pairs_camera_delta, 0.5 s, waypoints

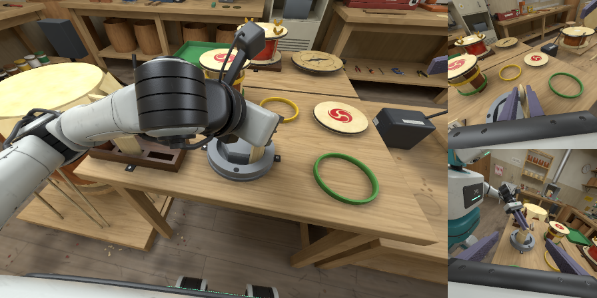R 320 -71 229, -90 4 44, 21 -84 50, 128. L 93 -67 376, 54 -9 83, 75 50 -43, 23. Base. Head 6 49. Camera 403, 0 -65 -76

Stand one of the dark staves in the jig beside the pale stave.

R: position x=+0 y=+0 z=+0 | L: position x=-53 y=-34 z=-23 rotation rx=-0.8 ry=+7.5 rz=+9.8 grip=+4 | base forward=+0 left=+0 turn_left=+0.0
